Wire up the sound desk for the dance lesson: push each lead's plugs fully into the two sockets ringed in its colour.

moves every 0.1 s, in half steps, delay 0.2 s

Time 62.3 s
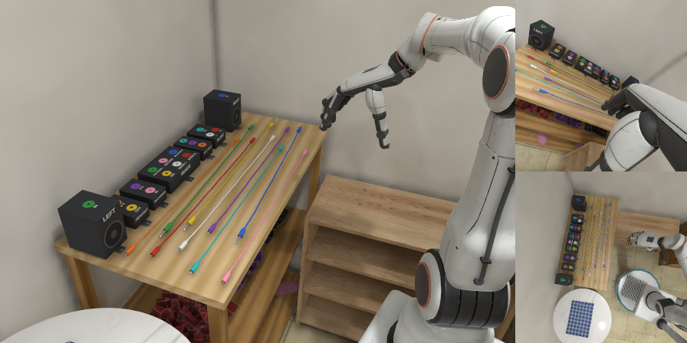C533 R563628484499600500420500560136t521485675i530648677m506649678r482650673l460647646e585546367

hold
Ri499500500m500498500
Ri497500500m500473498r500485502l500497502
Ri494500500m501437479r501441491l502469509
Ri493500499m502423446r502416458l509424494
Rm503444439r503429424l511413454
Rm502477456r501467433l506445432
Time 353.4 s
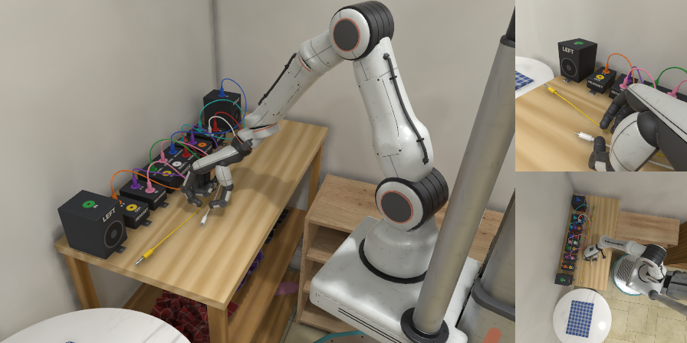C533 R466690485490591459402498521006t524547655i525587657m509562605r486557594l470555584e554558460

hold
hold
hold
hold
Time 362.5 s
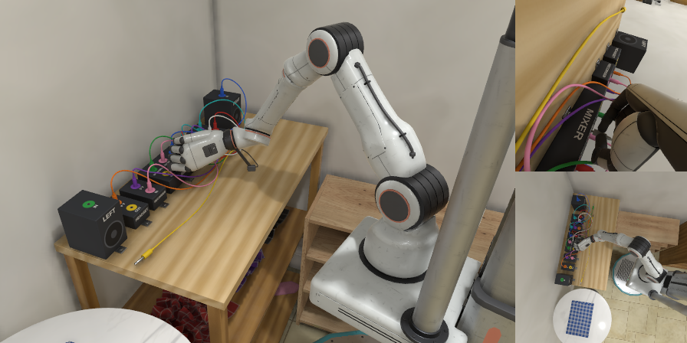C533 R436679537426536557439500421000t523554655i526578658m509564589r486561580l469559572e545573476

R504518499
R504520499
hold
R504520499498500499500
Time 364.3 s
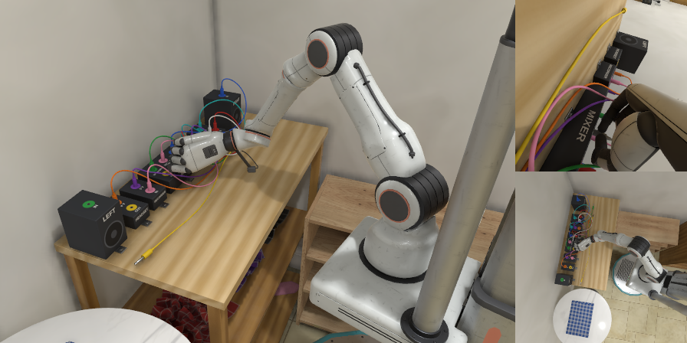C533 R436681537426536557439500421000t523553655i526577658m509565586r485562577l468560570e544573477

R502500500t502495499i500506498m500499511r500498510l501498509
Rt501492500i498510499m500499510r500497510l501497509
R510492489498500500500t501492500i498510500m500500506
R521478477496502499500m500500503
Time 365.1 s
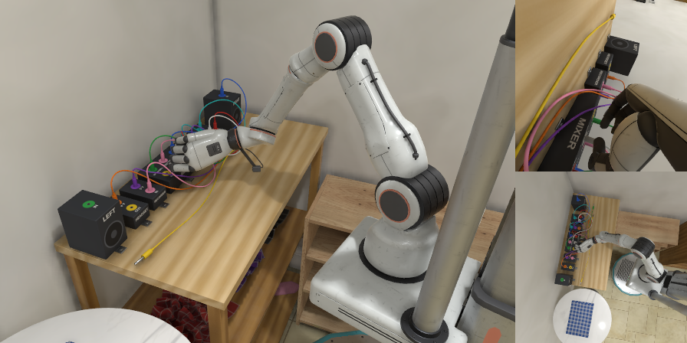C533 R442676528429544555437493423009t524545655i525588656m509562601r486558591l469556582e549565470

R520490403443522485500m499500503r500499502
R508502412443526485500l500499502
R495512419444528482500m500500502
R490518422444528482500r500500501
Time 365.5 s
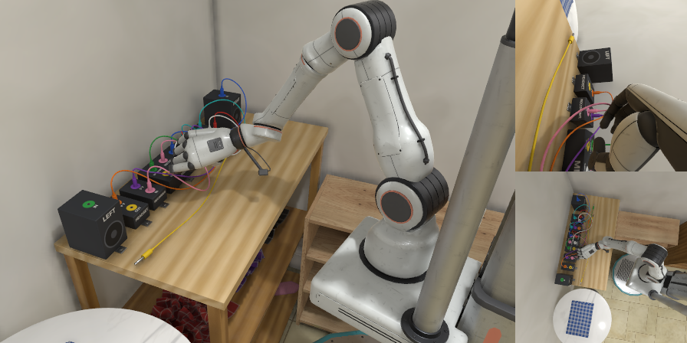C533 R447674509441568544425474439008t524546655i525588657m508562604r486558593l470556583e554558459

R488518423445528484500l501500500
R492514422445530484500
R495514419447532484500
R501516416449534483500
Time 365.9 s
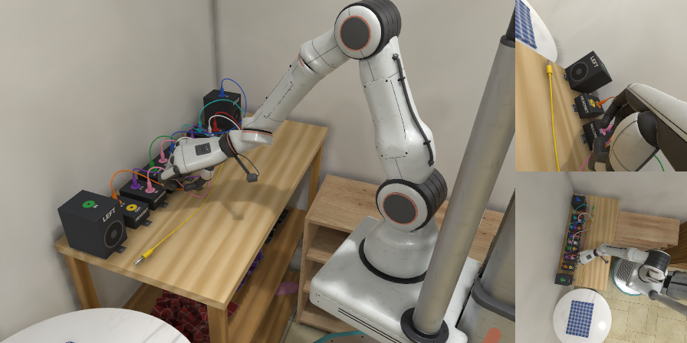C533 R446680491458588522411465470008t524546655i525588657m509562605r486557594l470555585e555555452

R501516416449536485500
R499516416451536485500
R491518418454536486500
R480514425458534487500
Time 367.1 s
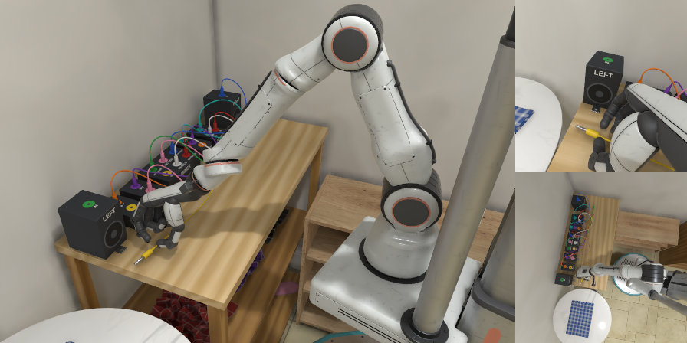C533 R436690447479591464412499548008t524546655i525588657m509562605r486557594l470556584e545556439

hold
hold
R486506491500498502500
R472514484
R477520489
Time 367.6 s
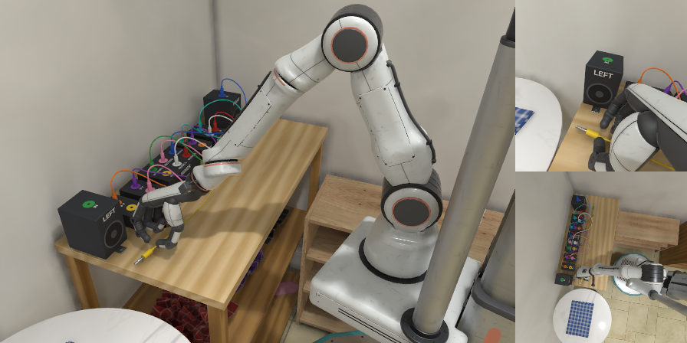C533 R436690447479591464412498548008t524546655i525588657m509562605r486557594l470556584e545556439

R493518497
R502516501
R502516501
R502514501
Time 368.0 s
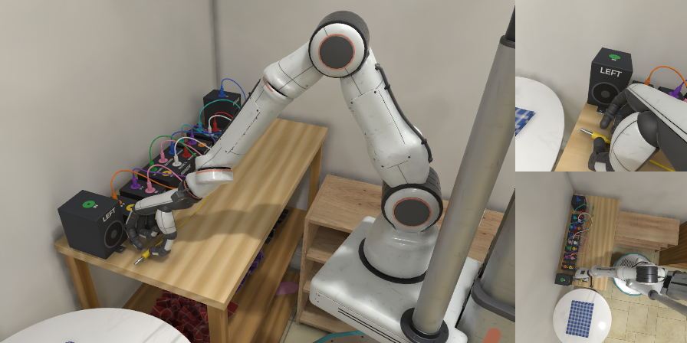C533 R432695445479591464412498547008t524546655i525588657m509562605r486557594l470556584e540559440

R502510501
hold
R502502500
R502502500
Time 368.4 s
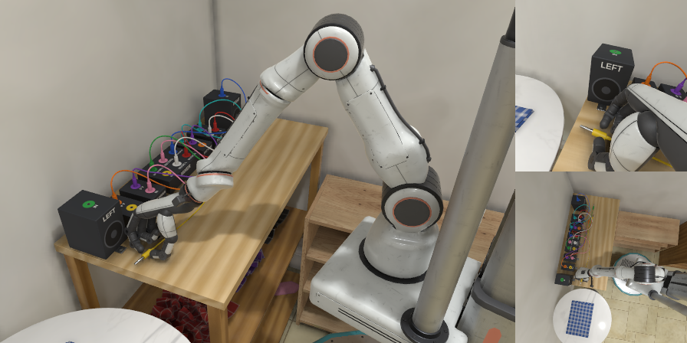C533 R432698445478591463412498547008t525546654i525588657m509562605r486557594l470556584e538561440

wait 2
R502500500t499504500i500495500
hold
Ri500495500
Rt500503501i501495500
Ri501495500
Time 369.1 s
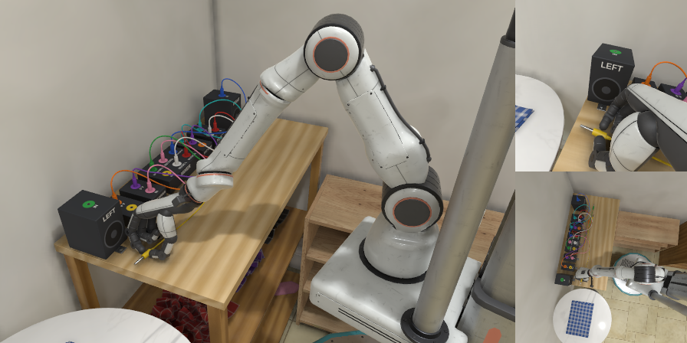C533 R432698445479591464412498547003t525549654i525584657m509562605r486557594l470556584e538561440

Rt500503501i501495500
Rt500502499i500497498m500500499r500500499
R502500500t501510495i502490494m500500496r500500496l500500497
Rt502517490i503484489m500499495l501500496
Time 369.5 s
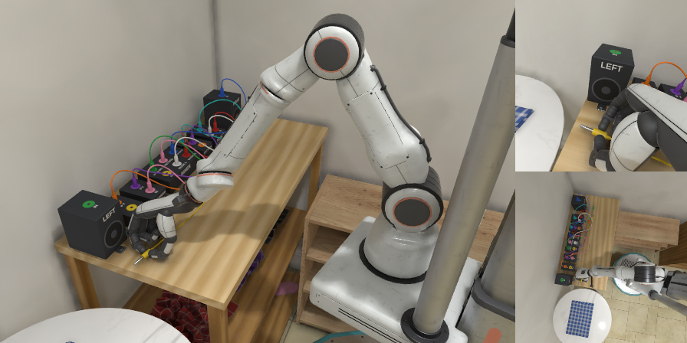C533 R432697445478591464412498547000t525550655i526581658m509562605r486557594l470556584e538560440

Ri503484490m500500495r500500496
Rt501513495i502487494m500500495r500500496l501501496
Rt501508497i502491497m500500496r500500496
Ri501492497m500500496r500501496l501501497
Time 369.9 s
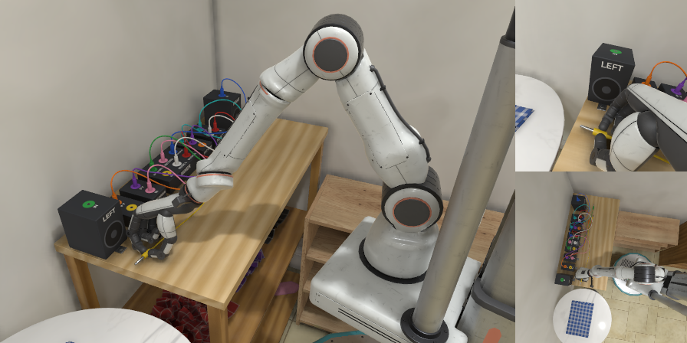C533 R432698445479591464412498547000t525552653i526579655m509562600r486557589l470556581e538561440

R503490495m500500496r500501496l500501497
R504482489m500500496r500501496l500501497
R510474479500498500500m500500496r499501496l500501497
R518472471500494500500m500501496r499501496l500501497
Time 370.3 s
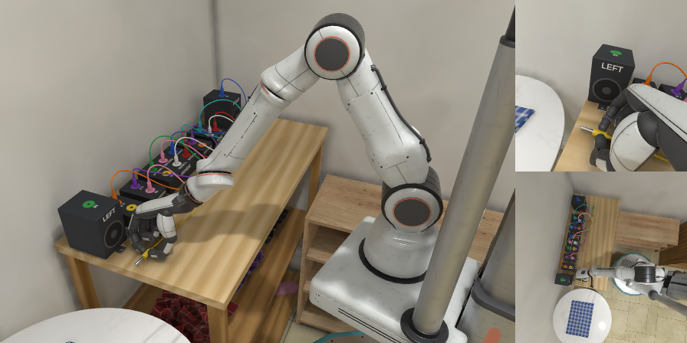C533 R432696444478591464412498547000t524552654i526579657m509562594r486558584l470557576e538560440

R526472461500490500500
R532480451498488500500t502510496i502490495m500502498r500502498l500501498
R532488445498486500500t502512494i503488493
R531494441500486500500t502514493i503486492r500502499
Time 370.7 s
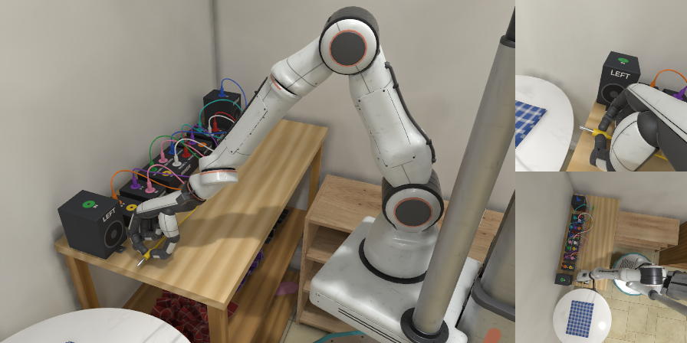C533 R436691437480591463410498543000t524552654i526579657m509563590r486559580l469559573e544557437

R531496437500486500500t503516492i503484491
R531498437498486499500t503518491i503483490
R529496438498486499500t503519490i503482489
R528498436498486500500t503520490i504481489
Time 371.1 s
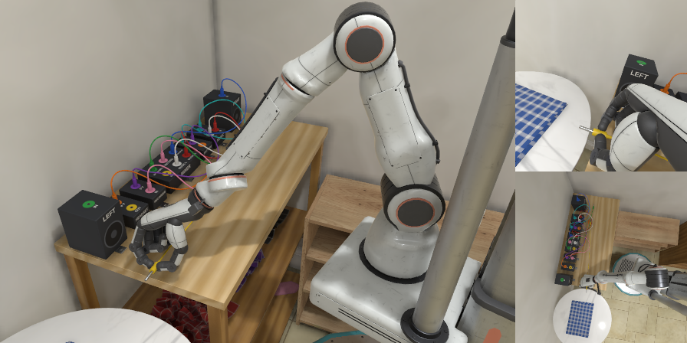C533 R443690424484591461406498534000t525552654i527579656m509564589r486561579l469559572e549554433

R526498436498484500500
R526500436500486500500
R524498437500486500500
R524500435498486499500
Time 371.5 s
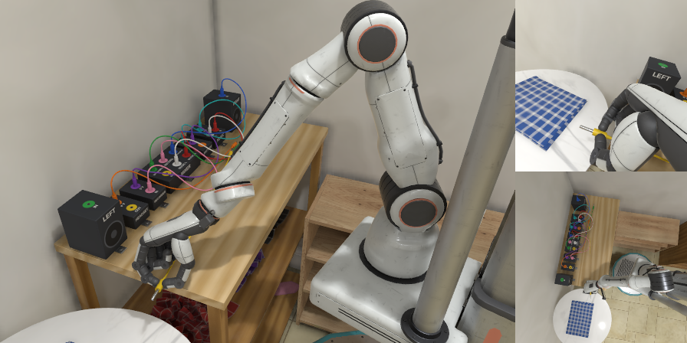C533 R448690410488591459403498523000t524552654i526579656m509564589r486561579l469559572e552553430

R520498436498486499500
R520498436498486500500
R520498436498484500500
R518500438498486500500
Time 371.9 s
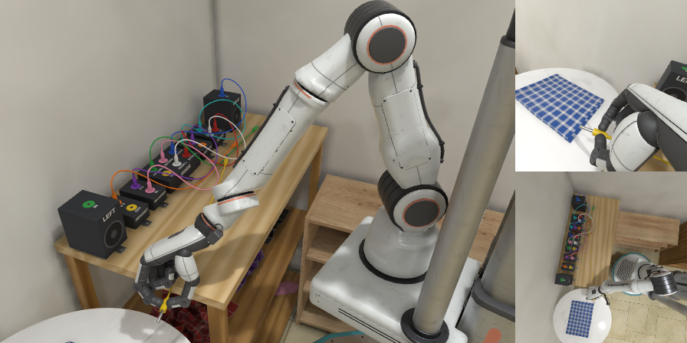C533 R453690396493591459401498514000t524552654i526579656m509564589r486561579l469559572e553552426

R515500441498488500500
R513498450500490500500
R509498461500490500500
R508498471t503518491i503483491
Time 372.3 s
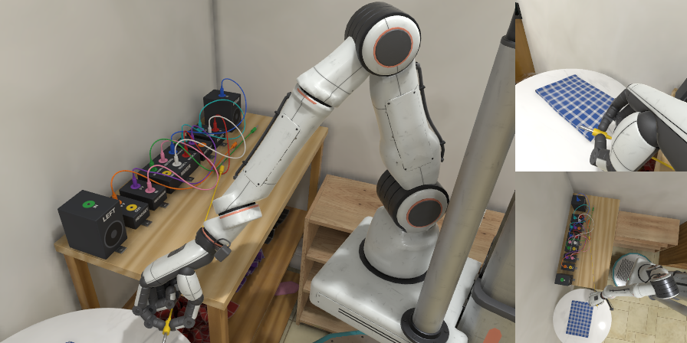C533 R457690382497591458400498503000t524552654i526579656m509564589r486561579l469559572e554552422

R505498485498496500500i503484491m500500499
Rt503513494i501488494m500501498r499502498l500501499
Rt502510496i497492496
Rr500501499
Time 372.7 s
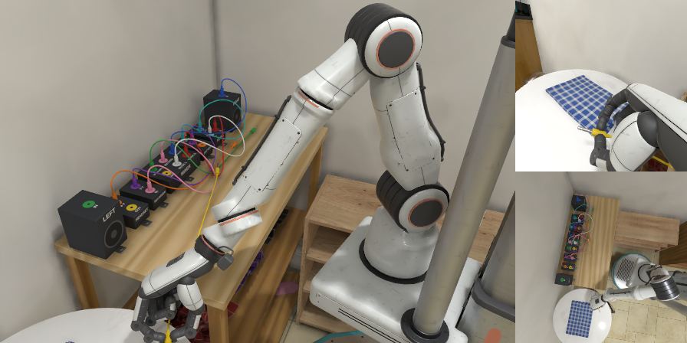C533 R458690377498591458400498500000t524552654i530578657m509564589r486561579l469559572e553552421

Rm500499501l501500501
Rt503510495r500500501l501499501
hold
hold
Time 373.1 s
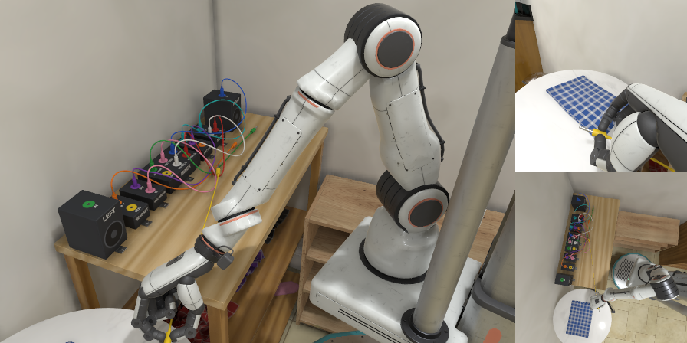C533 R458690378498591458400498500000t525552655i526579657m509564588r486562579l469560572e553552421

hold
hold
hold
R500484510500500502500
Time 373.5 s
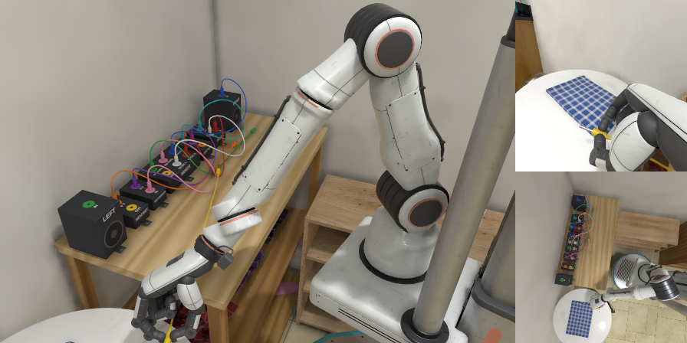C533 R458690378498591458400498500000t525552654i526579657m509564588r486562579l469559572e553552421

R499468523501502506500
R499452533500502508500t502511495
R498446537500502508500
R497438542500502510500
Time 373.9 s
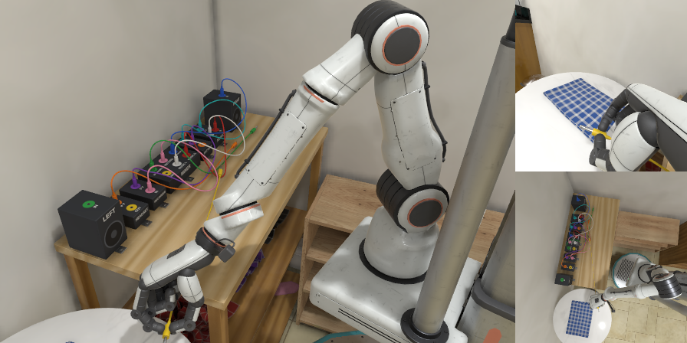C533 R458685381495591458400495501000t525552654i526579657m509564588r486562579l469559572e556551423

R496430546501502512500t502513494i502489494
R499426548501502512500t502515493i502487493
R498428546500502510500t503517491i503485491
R498428546500502510500t503519490i503483490
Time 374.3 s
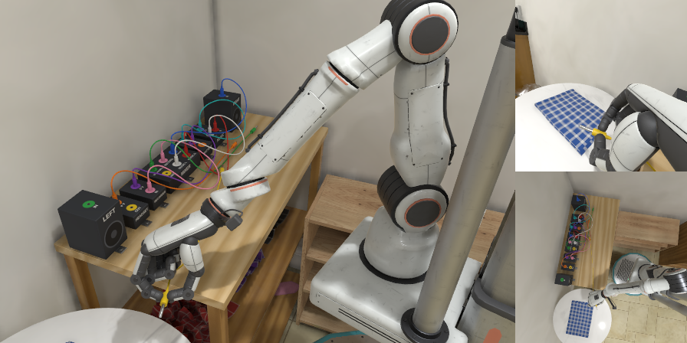C533 R456671390487590458401487502000t525552654i526579657m509564588r486562579l469559572e568548426

R498426546503502512500t504521489i504481489
R502426543503504512500
R502424543501504512500i500481488
R502424543501502512500i504482489
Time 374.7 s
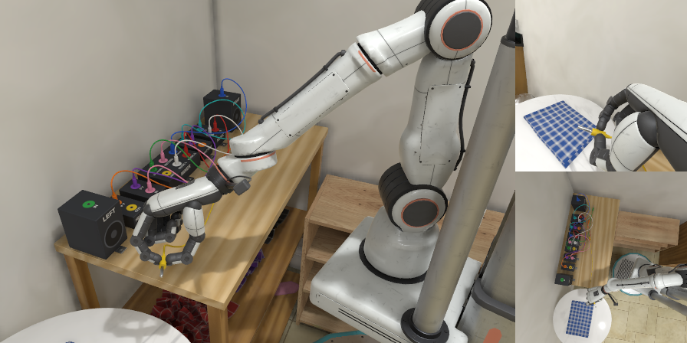C533 R455655400478589459403478504000t525552654i527579657m509564588r486562579l469559572e582546427

R502426543500502510500
R503426540500502510500
R506424542501502512500
R508426543501502512500
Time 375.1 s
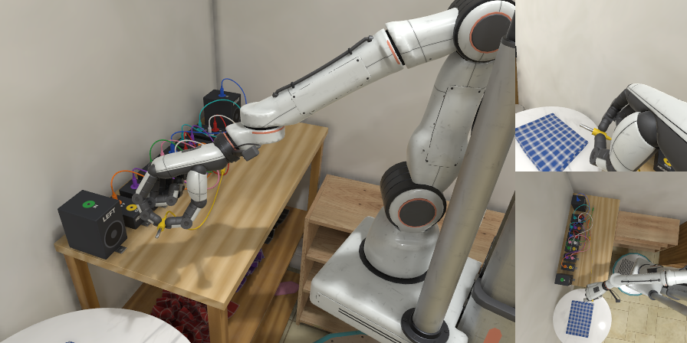C533 R455639409469586460405469506000t525552654i526579657m509564588r486562579l469559572e594547426

R506426544501502512500
R507428546501502512500
R509428547503504512500
R511428547500504510500
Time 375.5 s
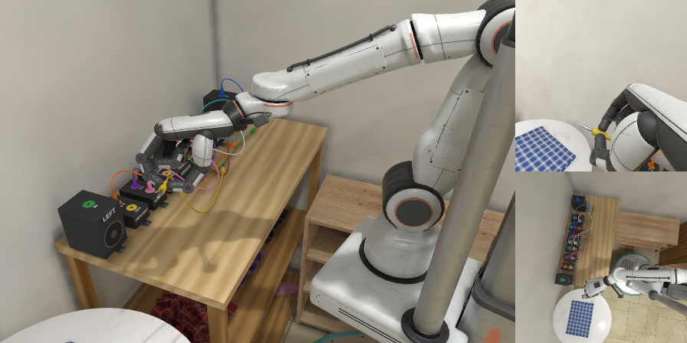C533 R455622418461583461409460508000t525552654i526579657m509564588r486562579l469559572e604549423

R511428549500502510500
R514432550501502512500
R516430550501502512500
R518432551501502512500
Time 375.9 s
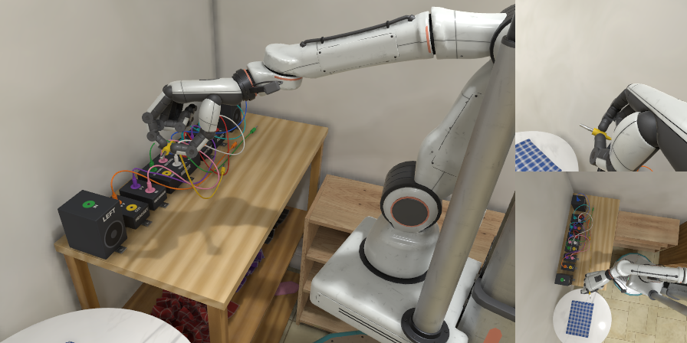C533 R457607429453580463412453509000t525552654i526579657m509564588r486562579l469559572e609550418

R519434553501504512500
R521434555500504510500
R525438554501502506500
R524442552501500504500
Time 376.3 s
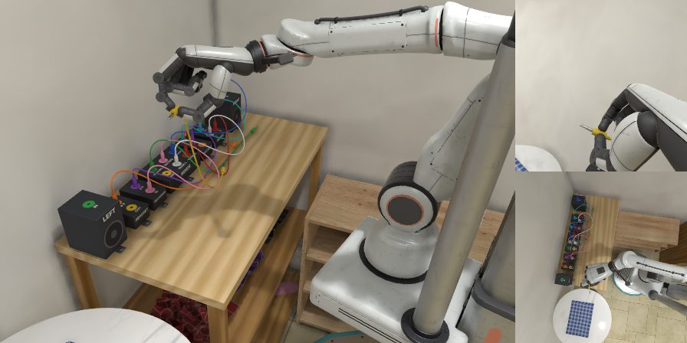C533 R461592440444575464418444511000t525552654i526579657m509564588r486562579l469559572e611552412

R523448546
R520454543
R519460539
R516468531
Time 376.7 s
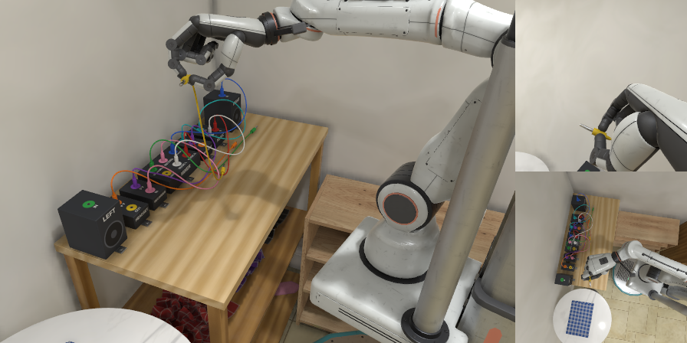C533 R466580450442574465419442511000t525552654i526579657m509564588r486562579l469559572e608552408

R512476524
R507486513t504519490i504483491
Rt503514492i502487493m500501499r500500499l500501499
R500498502t503510495i502491496r500501498
